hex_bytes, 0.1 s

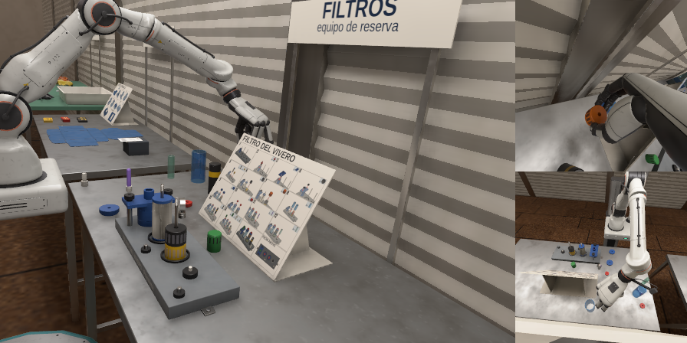R 7 329 1315, 0 100 0, 96 0 -27, 39, tips 21 36 176, 34 98 178, 9 95 177, -14 60 80, -31 60 72. Base. Camera 507, 3 29 96, 100 -9 0

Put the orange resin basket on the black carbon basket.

7C47FD6E77F98027EAD29800800800800800800800800800800800800800800800800800800
